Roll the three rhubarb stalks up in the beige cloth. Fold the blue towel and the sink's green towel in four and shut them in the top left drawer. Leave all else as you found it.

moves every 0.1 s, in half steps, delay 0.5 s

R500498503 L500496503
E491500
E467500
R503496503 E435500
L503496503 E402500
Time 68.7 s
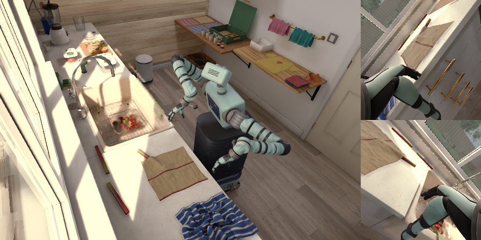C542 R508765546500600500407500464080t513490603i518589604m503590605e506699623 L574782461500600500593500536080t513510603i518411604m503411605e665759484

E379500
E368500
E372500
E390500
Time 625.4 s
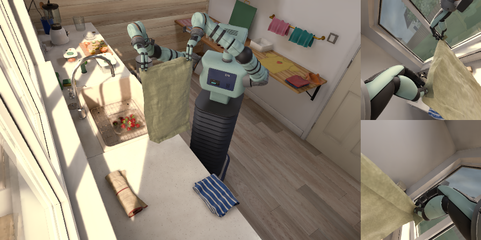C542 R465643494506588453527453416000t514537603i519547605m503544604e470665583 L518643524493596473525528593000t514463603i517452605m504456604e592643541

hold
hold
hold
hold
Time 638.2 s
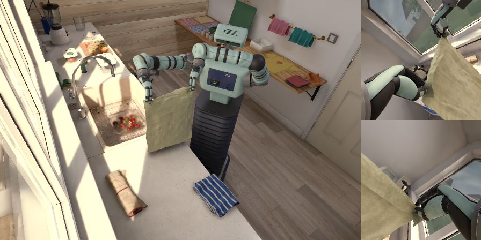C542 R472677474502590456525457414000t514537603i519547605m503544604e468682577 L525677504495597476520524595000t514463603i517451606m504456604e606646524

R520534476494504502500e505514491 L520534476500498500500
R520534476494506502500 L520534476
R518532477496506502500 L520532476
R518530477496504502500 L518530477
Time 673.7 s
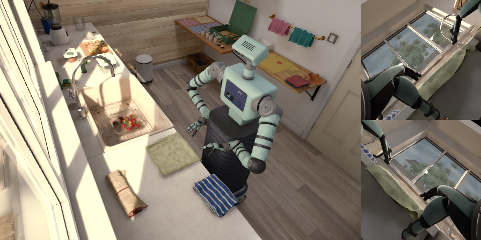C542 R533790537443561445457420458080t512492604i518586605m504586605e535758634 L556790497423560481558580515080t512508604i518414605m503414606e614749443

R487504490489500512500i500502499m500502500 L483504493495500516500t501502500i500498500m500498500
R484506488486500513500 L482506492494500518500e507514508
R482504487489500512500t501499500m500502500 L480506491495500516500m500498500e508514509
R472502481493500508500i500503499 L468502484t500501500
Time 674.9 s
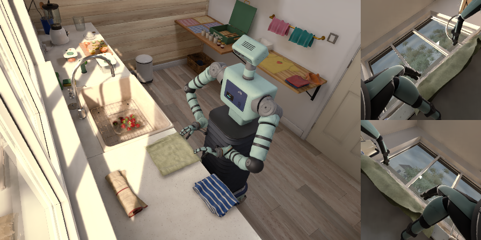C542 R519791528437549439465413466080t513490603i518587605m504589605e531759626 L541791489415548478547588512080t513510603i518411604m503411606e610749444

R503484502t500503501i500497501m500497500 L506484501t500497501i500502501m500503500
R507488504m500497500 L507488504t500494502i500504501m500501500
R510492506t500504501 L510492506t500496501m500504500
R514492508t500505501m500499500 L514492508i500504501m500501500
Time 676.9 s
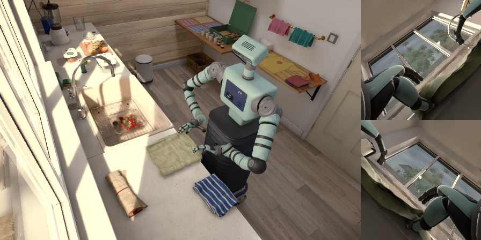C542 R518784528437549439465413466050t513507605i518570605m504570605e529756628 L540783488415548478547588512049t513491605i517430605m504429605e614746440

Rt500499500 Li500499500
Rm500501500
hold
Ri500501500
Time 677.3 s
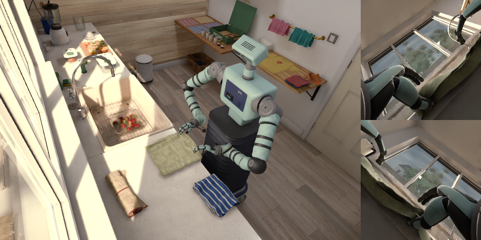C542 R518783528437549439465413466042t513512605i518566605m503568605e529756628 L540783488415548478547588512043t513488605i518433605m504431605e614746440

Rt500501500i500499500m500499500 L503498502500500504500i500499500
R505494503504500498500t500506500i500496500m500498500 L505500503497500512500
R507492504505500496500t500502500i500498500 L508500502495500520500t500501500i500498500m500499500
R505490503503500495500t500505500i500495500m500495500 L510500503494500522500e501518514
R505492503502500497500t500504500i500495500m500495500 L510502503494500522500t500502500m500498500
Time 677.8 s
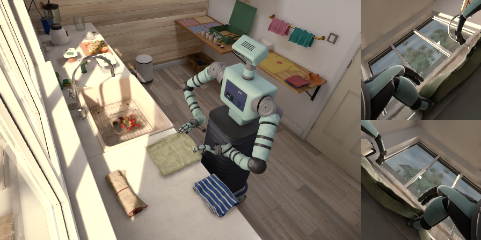C542 R518783528437549439465413466045t513510605i518568605m504568605e529756628 L540783488415548478547588512046t513490605i518432605m504431605e613746440

R505492503m500495500 L508502502494500522500i500499500
R507494504t500504500i500495500m500495500e494494499 L506502501494500518500t500504500i500497500m500496500
R507494504t500505500i500495500m500495500e496496500 L503502502m500497500
R505494503i500495500m500495500 L502504501t500505500i500495500m500496500
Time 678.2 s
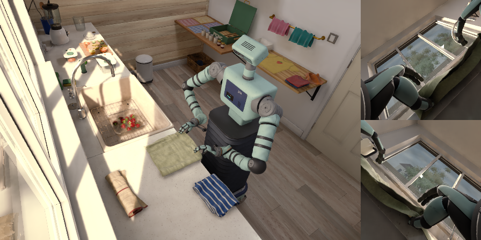C542 R518783529439552441462415464040t513513605i518565605m504566605e528755629 L541784488410536477535593509047t513491605i518430605m504431605e614750443

R505494503t500505500i500495500m500495500 L502506501m500497500
R507496504t500505500i500495500m500495500 L503506502t500504500i500495500m500496500
R508498502t500505500i500495500m500495500 L502504504t500504500i500496500m500496500
R506498501t500505500i500495500m500495500 L501504503t500505500i500496500m500495500
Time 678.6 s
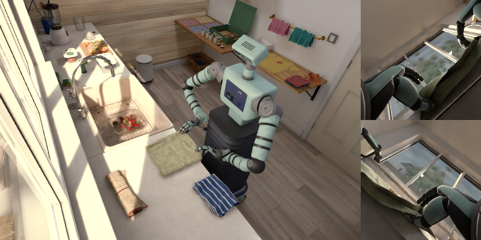C542 R519782529439553441462415464028t513518605i518559605m504560605e528755629 L542784489406524476523597506053t513494605i518428605m504427605e615753446

R505498503t500506500i500495500m500495500 L502506501i500497500
R505500503t500506500i500495500m500495500 L502504501t500504500i500496500m500496500
R506500501t499506500i500495500m500495500 L501504503
Rt499506500i500494500m500495500 L501504503t500503500i500497500m500496500
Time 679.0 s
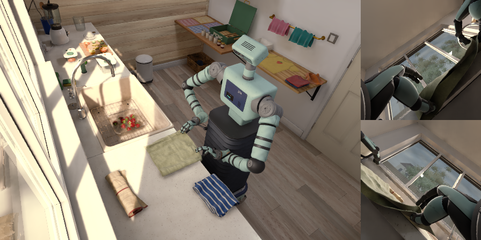C542 R520781530439553441462415464017t513524605i518553605m504554605e528755630 L542786489406524476524597506062t512498605i518423606m504423605e616755447

Rt500506500i500494500m500495500 L501504503i500498500
Rt500506500i500494499m500495500 L502506501t500504500i500497500m500496500
Rt500507499i500493498m500494499 L502506501
Rt500509499m500494500 L502504501
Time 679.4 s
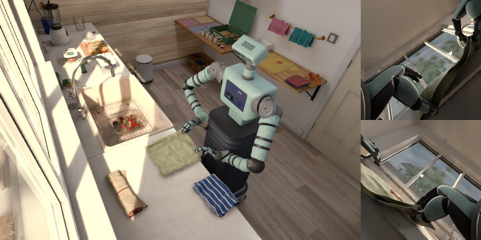C542 R521782530439553441462415464005t513530605i518548606m504548605e529755630 L542788489406524476524597506072t512503605i518418606m503419605e616756448

Rt501509497m500498498 L502500501
Rt502518494i498489496m500495497
Rt503527490i497483493m501491495
Rt503528489i498482492
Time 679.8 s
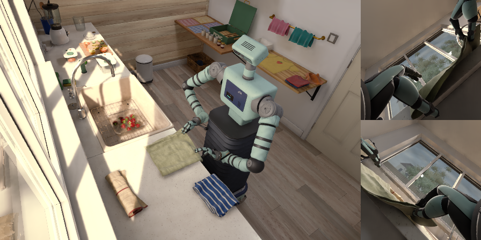C542 R521782530439553441462415464000t512532606i518544606m504543606e529755630 L542789489406524476524597506080t512507604i518414605m503415606e616756449

hold
Ri497483492
hold
Lt500499500
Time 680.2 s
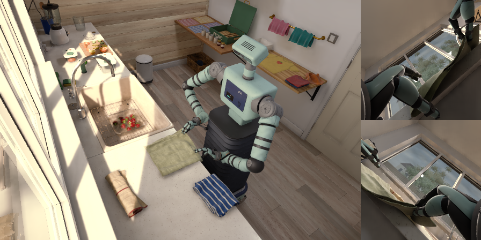C542 R521782530439553441462415464000t512533606i518543606m504542606e529755630 L542790489406524476524597506080t512507604i518414605m503414605e616757449

L495496501m500501500
L490494501i500501500
L490492501i500499500
L491492499t500497500i500502500m500503500
L497490501t500496501i500501500m500501500
L502488501t500499500i499500500
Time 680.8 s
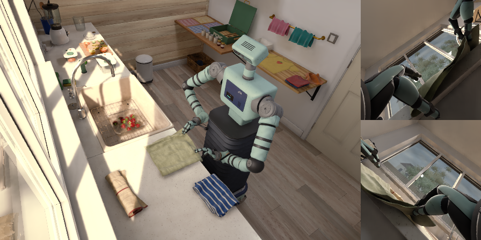C542 R521782530439553441462415464000t513534606i519544606m506543607e529755630 L542790489406524476524597506080t512507604i518414605m503414605e615757449

L503486502t500497500i500504500m500503500
L503486502t500495501i500503501m500501500
L504488500t501500500i500499500
L504488500t500496500i500502500m500504500
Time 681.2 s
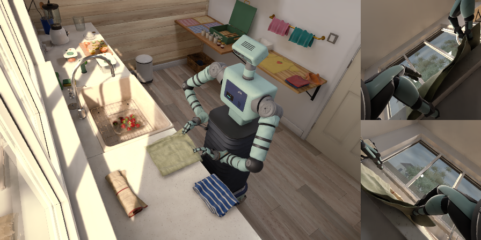C542 R521782530439553441462415464000t513534606i519544606m506543607e529755630 L539789489406524476524597506076t512505604i518416606m503416605e614756449

L504488500t500498499i500506499
L504490500t500494500i500509500m500508500
L504490500i500508499m500505500
L504490500t500495500i500504500m500505500
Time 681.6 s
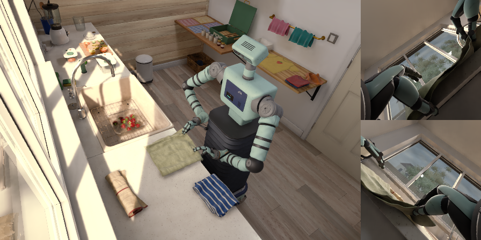C542 R521782530439553441462415464000t513534606i519544606m506543607e529755630 L540786490406524476524597506070t513501605i518419606m503418605e615755448

L505490499i500503500m500505500
L505490499t500497500i500504500m500505500
Lt500496500m500505500
Lt500499500i500499500m500501500
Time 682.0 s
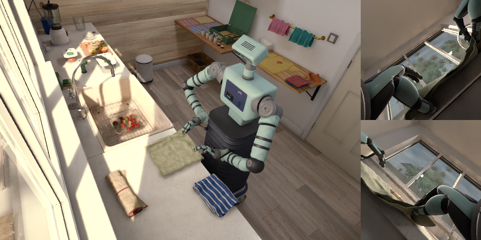C542 R521782530439553441462415464000t513534606i519544606m506543607e529755630 L540784490406524476524597506061t513498605i518424606m504423605e615754447

Lt500493500i500503500m500502500
Lt500498500i500501500m500501500
Lt500497500i500503500m500502500
L502496501502500497500t500499500i500502500m500503500
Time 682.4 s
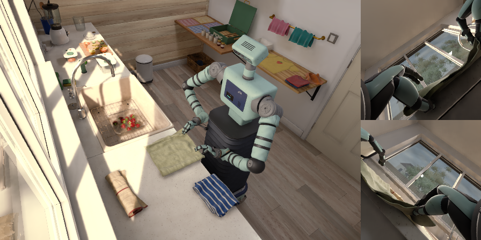C542 R521782530439553441462415464000t513534606i519544606m506543607e529755630 L541783489406524476524597506051t513493605i517429606m504429605e615753446

L500494500502500492500t500497500m500501500
L500494500502500492500t500501500i500501500m500501500
L503494499502500492500t500496500i500505500m500505500
L503494499502500492500t500496500i500505500
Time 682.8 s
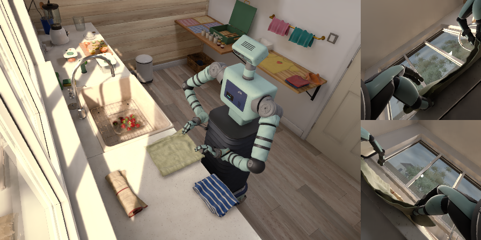C542 R521782530439553441462415464000t513534606i519544606m506543607e529755630 L541783489406524476524597506045t513489605i517432606m504431606e615753446

L502494501502500492500i500505500m500505500
L502494501t500495500i500506500m500506500
L504494500t500496500i500506500m500506500
Lt500495500i500506500m500506500
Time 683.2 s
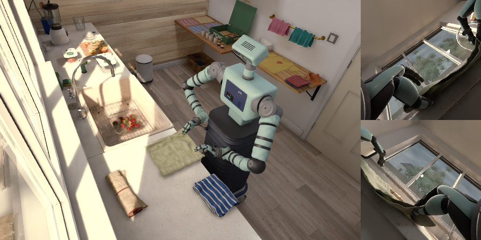C542 R521782530439553441462415464000t513534606i519544606m506543607e529755630 L541782489408531477530595508041t513488605i517434606m504434606e615752444

L506496501t500495500i500506500m500506500
Lt499495500
L504496500t499495500i500507500m500506500
L504498500t500495500i500507500m500506500
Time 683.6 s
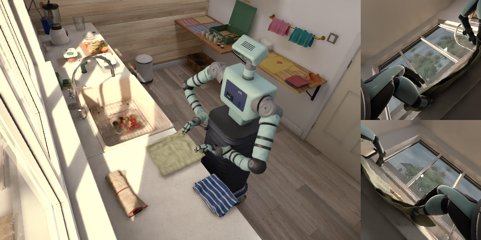C542 R521782530439553441462415464000t513534606i519544606m506543607e529755630 L541782489409534477533594509029t513482605i517441606m504441606e616751443

Lt500494500i500507500m500506500
L504498500t500494499i500507499m500506499
L506498501t500494499i500507499m500506499
Lt500494500i500507499m500506500
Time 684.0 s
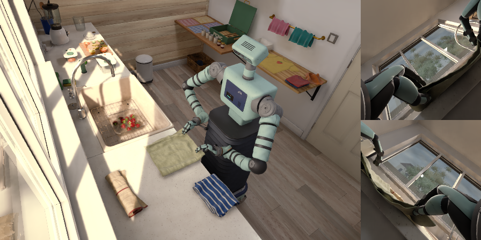C542 R521782530439553441462415464000t513534606i519544606m506543607e529755630 L542782489409534477533594509017t513477605i517447606m504447606e616751443

L503500502t500496500m500505500
Lt500496500i500505499m500505500
Lt500493499m500505499
Lt500494499
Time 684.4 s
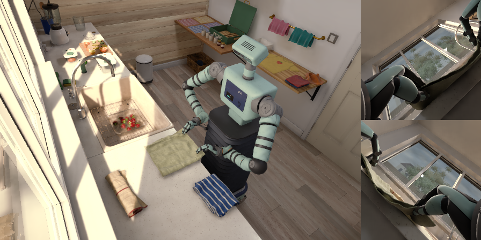C542 R521782530439553441462415464000t513534606i519544606m506543607e529755630 L543782489409534477533594509003t513471604i517456605m504454605e617751443

Lt501489497i499507498m500503498
Lt502482493i498512495m500506496
Lt503476489i498516492m501508495
hold
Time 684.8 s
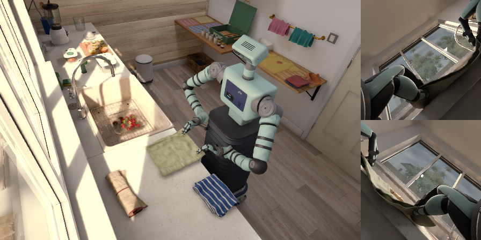C542 R521782530439553441462415464000t513534606i519544606m506543607e529755630 L543782489409534477533594509000t513470605i518458605m503459606e617751443

Lt504476490
hold
hold
R500494500505502496500 L500492500502500489500
R498490499509502492500 L500488500505498480500
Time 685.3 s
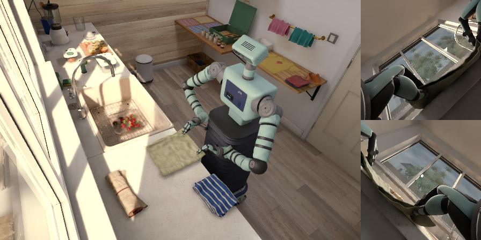C542 R521782530439553441462415464000t513534606i519544606m506543607e529755630 L543782489409534477533594509000t512469605i517458605m505459605e617751443

R497488498510504490500 L501486498508496474500e494476483
R497486498511504488500 L498484499508494470500
R498484496512504486500 L497482498508496466500
R498484496512504486500 L498482499510496467500
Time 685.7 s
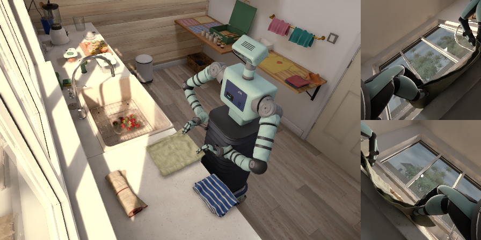C542 R521782530439554442461416463000t513534606i519544606m506543607e529755630 L543782489410537477536593509000t513469605i518458605m506459606e617750442

R497482498513504485500 L498482499509496468500
R497480498514502483500e483490493 L497480501509498468500e488472484
R497478498514500483500 L497476498509500468500e485466482
R495476497517500482500 L497474498508500470500e488468484
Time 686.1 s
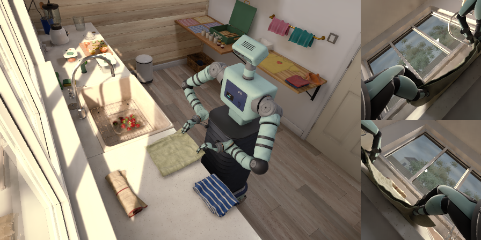C542 R520780529443565449452424457000t513534606i519544606m506543607e528754630 L542780489422558477556581516000t513469605i518458605m506459606e616745438

R496472495519502479500 L497470498510500471500e487468486
R498470496520502477500 L497468498510500471500e485464487
R498466496521500475500 L498466496508500470500e482462487
R498464496521500475500 L498464496508500470500e481460489
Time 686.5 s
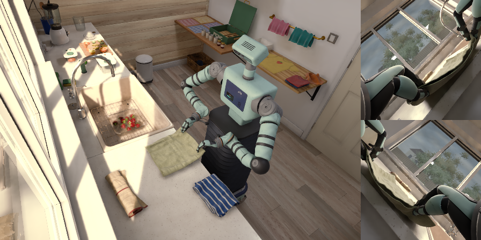C542 R520776529452577457442436450000t513534606i519544606m506543607e525752628 L542776488439577481574564523000t513469605i518458605m506459606e614739435

R498464496521500475500 L497464498510500471500e478458490
R499464495521500475500 L495464497509498473500e475452490
R498464496520500477500 L495464497509500473500
R496462495517498478500 L495462497512500472500
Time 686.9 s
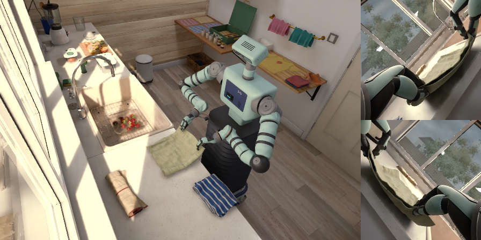C542 R519770528466589470432455442000t513534606i519544606m506543607e521750624 L542770488458590487586544526000t513469605i518459605m506459606e611731432

R496460495516498477500 L496460495513500473500
R496458495515500474500 L496458495512500475500
R498460496514500476500 L497458498511500476500
R499462497513500477500 L498460496513500477500
